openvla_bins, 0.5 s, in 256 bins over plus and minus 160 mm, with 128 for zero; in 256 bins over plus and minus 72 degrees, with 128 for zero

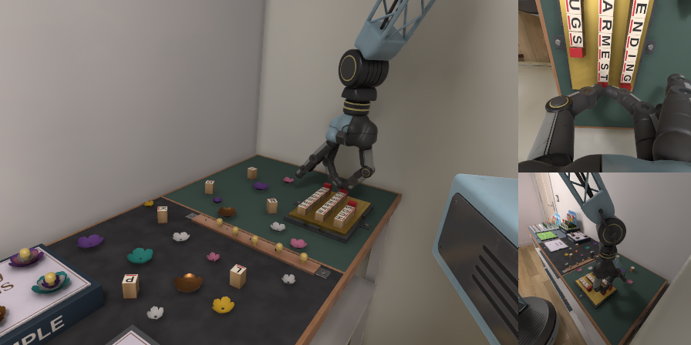R 215 24 865, -6 92 38, -83 -26 49, 0, tips 0 -13 174, 30 111 168, 0 9 176, -30 111 168. Base. Camera 394, 6 -93 -37

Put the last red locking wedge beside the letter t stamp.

129 119 125 128 128 128 0 128 130 127 128 123 131 128 128 128 128 124 130 128 128 128
